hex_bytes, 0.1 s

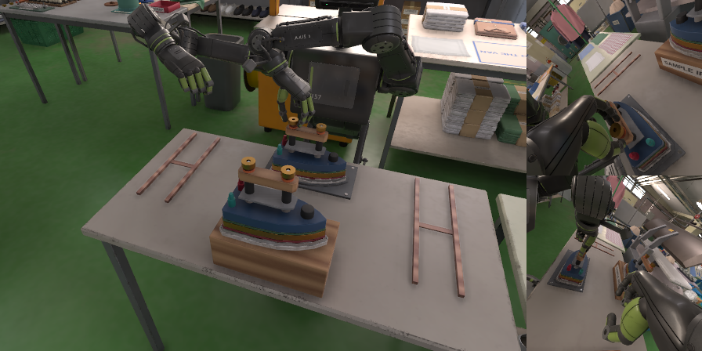R -170 415 835, 20 98 -4, 76 -18 -62, 20, tips 16 22 106, 17 71 107, 6 44 74, -10 41 66, -22 39 59. L 84 484 827, 1 100 -1, -88 1 48, 32, tips 15 -23 125, 24 -70 125, 7 -70 125, -10 -41 66, -22 -39 60. Base. Camera 667, 0 64 77, 100 0 0

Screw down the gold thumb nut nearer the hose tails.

800800800800800800C948008008008008008008008008008008008008008008008028047FC800800800B6A7FC7C48017F982F800800827800800800800800800800800800800
